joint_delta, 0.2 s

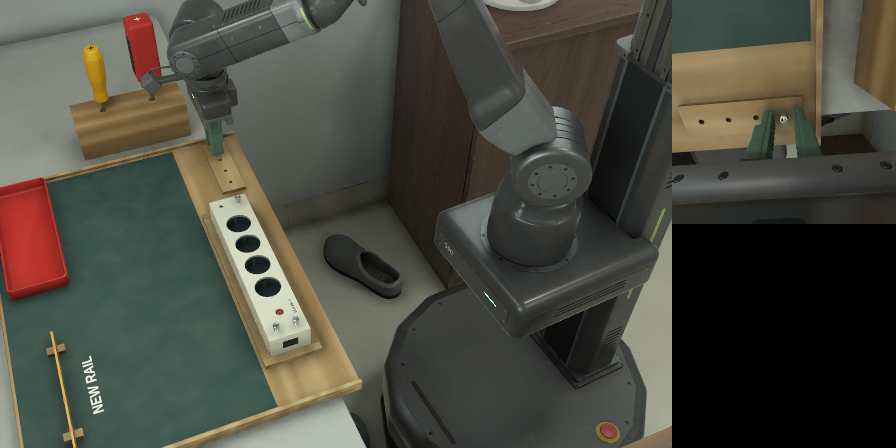R joints 32 41 75 0 64 -28, 492 -345 34, 0 0 -100, -7 -100 0, 19. Torso joints 302. Camera 789 701 910, -32 -63 -71, -89 45 0

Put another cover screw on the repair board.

R500498498500503500500
